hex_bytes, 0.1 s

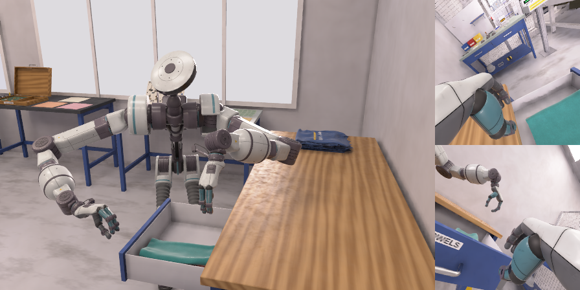R -440 799 1299, 60 70 -39, 58 -72 -39, 43, tips 21 26 153, 30 90 154, 6 90 154. L -37 650 1245, 1 100 3, 17 -3 99, 43, tips 21 -26 153, 30 -89 154, 6 -89 155. Base. Camera 1587, 0 31 95, 100 0 0

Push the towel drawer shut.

8187868A87B084A7CDA358008008008008008008008008007EB8147E88107F57F0A4D800800800800800800800800800800800800
